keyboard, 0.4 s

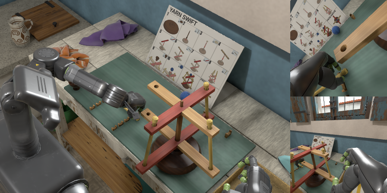R 229 795 475, -38 71 60, 59 -31 75, 33, tips 15 13 110, 15 80 110, 7 43 74, -10 40 66, -21 39 60. L -37 1080 929, -9 99 11, -74 1 -67, 9, tips 15 -29 125, 15 -64 126, 6 -44 75, -10 -41 66, -22 -39 60. Base. Camera 1119, 0 72 69, 100 0 0

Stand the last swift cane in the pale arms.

L> a1 f6 w1
